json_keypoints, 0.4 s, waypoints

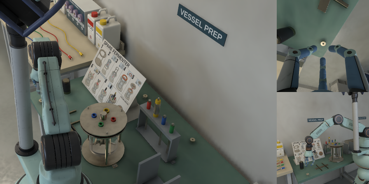R 144 647 891, 1 9 -100, -100 9 0, 37, tips 0 -27 147, 23 13 146, -23 13 146. Base. Camera -243 -689 2036, 47 61 -65, 83 -55 8
{"arm": {"points": [142.7, 636.1, 1010.3, 172.3, 644.3, 890.8, 115.1, 649.5, 890.8], "thumb": [0.0, -27.0, 146.7], "index": [22.8, 13.3, 146.2], "middle": [-23.3, 13.2, 146.3]}, "base": [0.0, 0.0, 0.000]}

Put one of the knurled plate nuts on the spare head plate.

{"arm": {"points": [139.2, 669.8, 959.9, 166.1, 669.8, 839.4, 108.6, 671.7, 840.4], "thumb": [0.0, -27.1, 146.4], "index": [23.0, 13.5, 146.3], "middle": [-23.5, 13.4, 146.4]}, "base": [-0.1, 0.0, 0.000]}
